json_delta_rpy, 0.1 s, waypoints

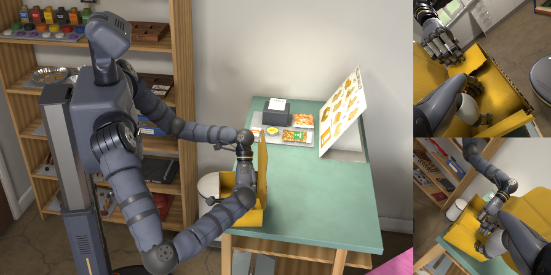R 446 -142 925, 12 23 -97, 13 96 25, 22, tips 15 29 124, 21 67 126, 4 65 125, -12 65 121, -27 67 109. L 473 -7 857, 0 0 -100, 16 99 0, 55, tips 14 -10 124, 21 -81 125, 4 -80 125, -12 -82 121, -27 -84 109. Base. Camera 207 -1282 1951, 9 84 -54, 99 -12 -2

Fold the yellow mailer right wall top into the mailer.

{"right": {"position": {"x": 5.9, "y": -2.7, "z": -10.7}, "rotation": {"roll": -4.3, "pitch": -3.1, "yaw": -0.5}, "grip": 0.22, "thumb": {"thumb_x": -0.1, "thumb_y": -0.6, "thumb_z": -0.1}, "index": {"index_x": -0.5, "index_y": 0.0, "index_z": 0.3}, "middle": {"middle_x": 0.7, "middle_y": -0.1, "middle_z": 0.3}, "ring": {"ring_x": 0.0, "ring_y": -0.8, "ring_z": 0.2}, "little": {"little_x": -0.9, "little_y": -0.4, "little_z": 0.8}}, "left": {"position": {"x": -0.8, "y": 3.1, "z": -15.2}, "rotation": {"roll": 0.8, "pitch": 0.1, "yaw": 0.0}, "grip": 0.56, "thumb": {"thumb_x": 2.0, "thumb_y": -2.0, "thumb_z": 0.9}, "index": {"index_x": 0.0, "index_y": -0.2, "index_z": 0.5}, "middle": {"middle_x": 0.0, "middle_y": 0.2, "middle_z": -0.1}, "ring": {"ring_x": 0.0, "ring_y": -0.2, "ring_z": 0.0}, "little": {"little_x": 0.2, "little_y": 0.8, "little_z": 0.0}}, "base": {"forward": 0.1, "left": 0.0, "turn_left": 0.0}}
